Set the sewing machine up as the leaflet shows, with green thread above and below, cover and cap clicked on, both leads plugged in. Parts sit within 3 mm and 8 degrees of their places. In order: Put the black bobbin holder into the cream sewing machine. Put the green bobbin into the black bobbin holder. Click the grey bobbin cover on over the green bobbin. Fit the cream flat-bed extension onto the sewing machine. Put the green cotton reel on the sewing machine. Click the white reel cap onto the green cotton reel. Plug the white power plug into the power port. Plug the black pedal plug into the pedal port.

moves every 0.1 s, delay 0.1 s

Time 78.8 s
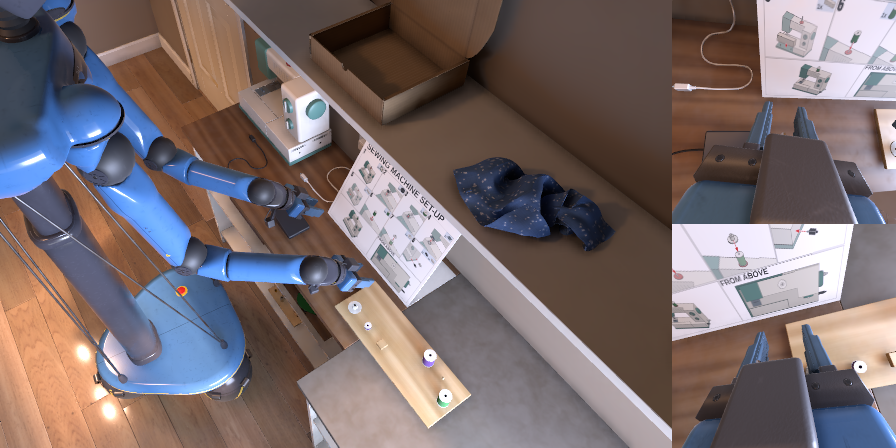C554 R522829437561571536551500414050e406782427 L488820491564571530543500410033e374773506

B501446488
B501448488
B501450489
B500452490
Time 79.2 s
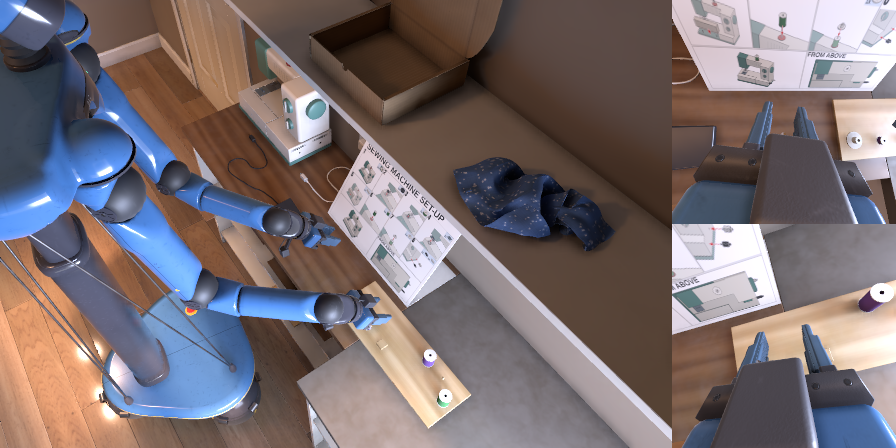C554 R533829410562571534547500412050e416782403 L500820465565571528540500408033e388773484

B500455490
B501459491
R499499501 B501463492
B501468493
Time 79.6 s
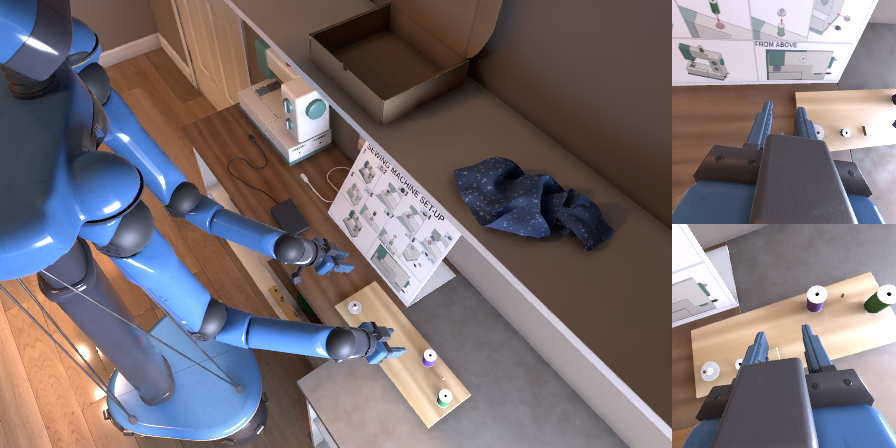C554 R541829387563570532545500411050e424782383 L510820443566571526537500407033e398773465

B501472493
B501477494
B500482496
B500486497
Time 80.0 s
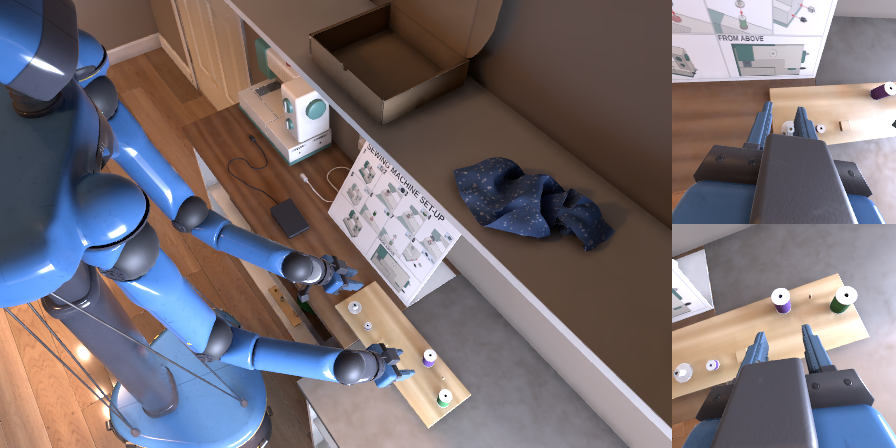C554 R545830373564571531543500410050e429782371 L515821430566571525535500406033e404772453

B500491498
hold
hold
hold
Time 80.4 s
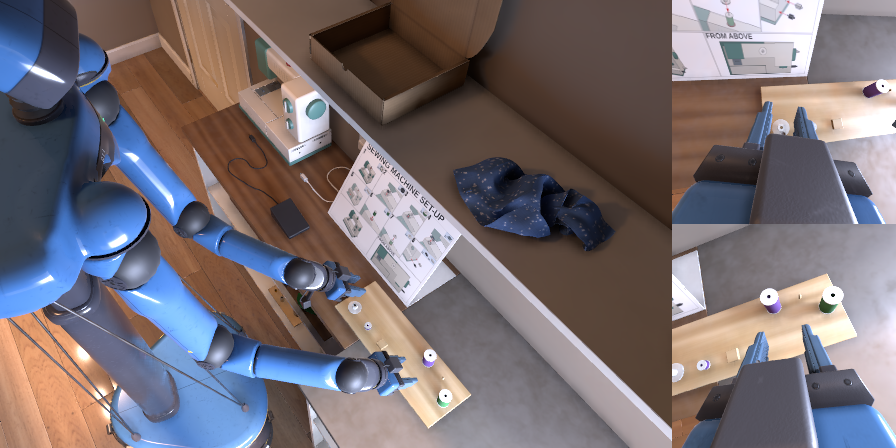C554 R546829369564571530543500410050e430782366 L516820427566571525535500406033e406772449

R508494496500499500500 L499510498500503500500
R519490490500498500500 L499521494500505500500
R530491484500497500500 L499524493500506500500
R536493481500497500500 L499520493500506500500
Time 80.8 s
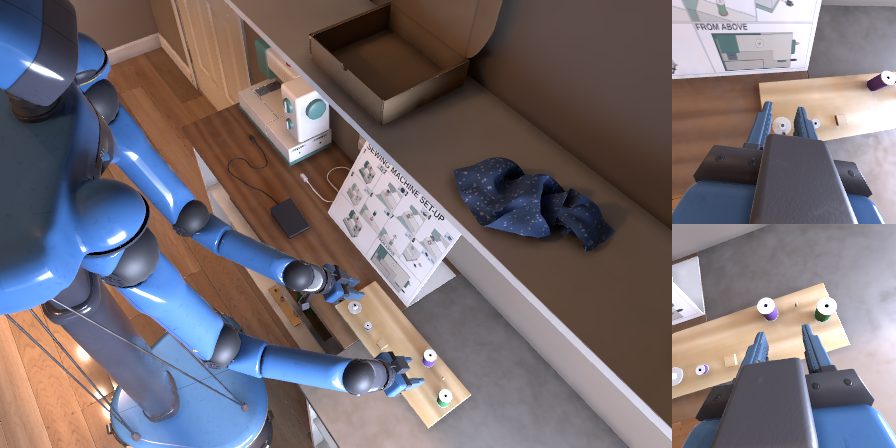C554 R551827367564570532545500410050e434781365 L516826426568571521530500405033e406773449

R538498480500497500500 L499512496
R536505482500497500500
R528507485499498500500
R519507489499498500500
